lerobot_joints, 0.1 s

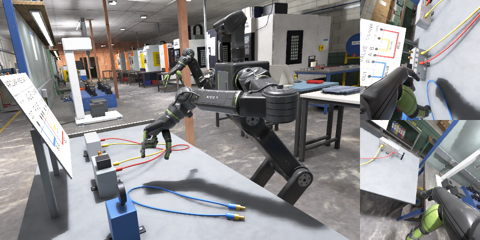R joints 3 66 55 130 -95 116 -158, 287 -422 255, 0 0 -100, 100 0 0, 96, tips 15 -12 123, 21 106 124, 4 106 125, -13 107 122, -28 104 102. L joints 63 79 -65 126 46 -66 19, 460 361 112, 20 43 -88, -91 42 0, 47, tips 15 -4 123, 15 -89 124, 6 -44 74, -10 -40 66, -21 -39 60. Torso joints 404. Base. Camera 457 1107 420, -12 -96 -25, -99 14 -7
{"right_j1.pos": 2.5, "right_j2.pos": 65.9, "right_j3.pos": 54.5, "right_j4.pos": 129.9, "right_j5.pos": -94.8, "right_j6.pos": 115.8, "right_j7.pos": -158.5, "right_grip.pos": 100, "right_thumb_x.pos": 15.0, "right_thumb_y.pos": -12.0, "right_thumb_z.pos": 123.1, "right_index_x.pos": 21.1, "right_index_y.pos": 105.7, "right_index_z.pos": 124.2, "right_middle_x.pos": 4.0, "right_middle_y.pos": 106.2, "right_middle_z.pos": 125.3, "right_ring_x.pos": -12.5, "right_ring_y.pos": 106.7, "right_ring_z.pos": 121.6, "right_little_x.pos": -28.1, "right_little_y.pos": 104.4, "right_little_z.pos": 102.2, "left_j1.pos": 62.5, "left_j2.pos": 79.0, "left_j3.pos": -64.6, "left_j4.pos": 125.7, "left_j5.pos": 46.3, "left_j6.pos": -66.0, "left_j7.pos": 19.2, "left_grip.pos": 49, "left_thumb_x.pos": 14.8, "left_thumb_y.pos": -4.2, "left_thumb_z.pos": 123.4, "left_index_x.pos": 15.1, "left_index_y.pos": -89.0, "left_index_z.pos": 123.7, "left_middle_x.pos": 5.9, "left_middle_y.pos": -43.6, "left_middle_z.pos": 74.0, "left_ring_x.pos": -9.8, "left_ring_y.pos": -40.4, "left_ring_z.pos": 65.9, "left_little_x.pos": -21.0, "left_little_y.pos": -38.7, "left_little_z.pos": 60.0, "t1.pos": 404.0, "forward.pos": 0.0, "left.pos": 0.0, "turn_left.pos": 0.0}

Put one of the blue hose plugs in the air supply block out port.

{"right_j1.pos": 2.5, "right_j2.pos": 65.8, "right_j3.pos": 54.6, "right_j4.pos": 129.9, "right_j5.pos": -94.8, "right_j6.pos": 115.8, "right_j7.pos": -158.5, "right_grip.pos": 100, "right_thumb_x.pos": 14.9, "right_thumb_y.pos": -11.9, "right_thumb_z.pos": 123.1, "right_index_x.pos": 21.1, "right_index_y.pos": 105.6, "right_index_z.pos": 124.3, "right_middle_x.pos": 3.9, "right_middle_y.pos": 106.2, "right_middle_z.pos": 125.3, "right_ring_x.pos": -12.6, "right_ring_y.pos": 106.7, "right_ring_z.pos": 121.6, "right_little_x.pos": -28.2, "right_little_y.pos": 104.3, "right_little_z.pos": 102.2, "left_j1.pos": 62.6, "left_j2.pos": 78.9, "left_j3.pos": -64.6, "left_j4.pos": 125.7, "left_j5.pos": 46.3, "left_j6.pos": -66.2, "left_j7.pos": 19.2, "left_grip.pos": 49, "left_thumb_x.pos": 14.8, "left_thumb_y.pos": -4.1, "left_thumb_z.pos": 123.4, "left_index_x.pos": 15.0, "left_index_y.pos": -89.2, "left_index_z.pos": 123.6, "left_middle_x.pos": 5.7, "left_middle_y.pos": -43.7, "left_middle_z.pos": 74.2, "left_ring_x.pos": -9.8, "left_ring_y.pos": -40.5, "left_ring_z.pos": 65.5, "left_little_x.pos": -20.8, "left_little_y.pos": -38.6, "left_little_z.pos": 60.0, "t1.pos": 404.0, "forward.pos": -1.4, "left.pos": 0.0, "turn_left.pos": 0.9}
